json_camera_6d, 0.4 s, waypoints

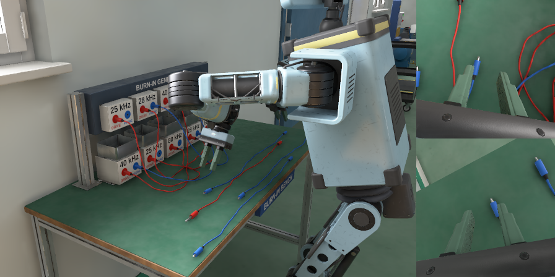R 359 -102 1814, 36 69 62, 70 24 -68, 34. L 0 92 1275, -31 95 -6, -78 -22 59, 34. Base. Camera 624, 0 -94 -35
{"right": {"position": [0.359, -0.102, 1.814], "rotation": [0.619, -0.679, 0.394, 0.696, 0.243, -0.675], "gripper": 0.034}, "left": {"position": [0.000, 0.092, 1.275], "rotation": [-0.549, -0.230, -0.804, -0.777, -0.216, 0.592], "gripper": 0.034}, "base": [0.000, 0.000, 0.000]}

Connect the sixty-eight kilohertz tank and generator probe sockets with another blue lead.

{"right": {"position": [0.371, -0.072, 1.831], "rotation": [0.708, -0.643, 0.291, 0.571, 0.280, -0.772], "gripper": 0.034}, "left": {"position": [0.004, 0.135, 1.277], "rotation": [-0.461, -0.209, -0.862, -0.849, -0.177, 0.497], "gripper": 0.034}, "base": [0.000, 0.000, 0.000]}
